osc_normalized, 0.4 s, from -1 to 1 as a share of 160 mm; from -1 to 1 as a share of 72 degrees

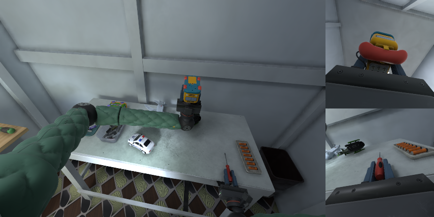R 503 -264 21, 100 -2 0, -2 -100 0, 22. L 651 -28 397, 0 0 100, -1 100 0, 57. Base. Head 9 39. Camera 146 11 691, 76 13 -64, 16 -99 0

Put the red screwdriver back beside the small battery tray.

[0.011, -0.009, -0.044, 0.000, 0.000, 0.000, 1.00, 0.000, 0.000, 0.000, 0.000, 0.000, 0.000, 0.14, 0.000, 0.000, 0.000, 0.000, 0.000]
